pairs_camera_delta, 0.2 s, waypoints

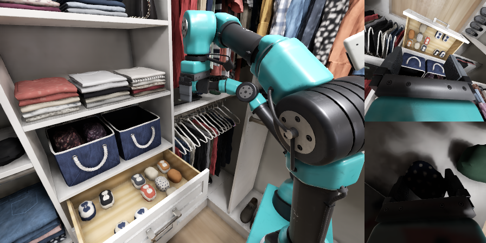R 126 -256 1300, 28 25 93, 96 -1 -28, 80. L 43 -95 550, 0 89 45, -60 36 -72, 94. Camera 1572, 0 -89 -45

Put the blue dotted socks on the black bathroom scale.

R: position x=+0 y=+0 z=+0 rotation rx=-0.1 ry=-0.1 rz=+0.1 grip=-2
